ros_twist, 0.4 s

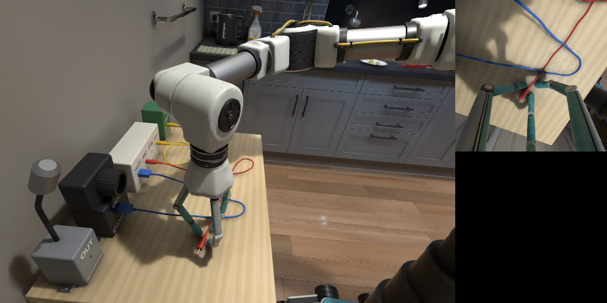R 541 36 13, 0 -1 -100, -100 1 0, 22, tips 0 -17 199, 14 9 199, -15 9 200. Camera 481 338 445, 9 -81 -58, -99 -15 6

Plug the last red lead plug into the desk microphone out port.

twist: {linear: {x: 0.000, y: 0.000, z: -0.011}, angular: {x: 0.00, y: 0.00, z: 0.02}}
gripper: {position: 0.022}
thumb: {thumb_x: 0.000, thumb_y: 0.000, thumb_z: 0.000}
index: {index_x: 0.000, index_y: 0.000, index_z: 0.000}
middle: {middle_x: 0.000, middle_y: 0.000, middle_z: 0.000}
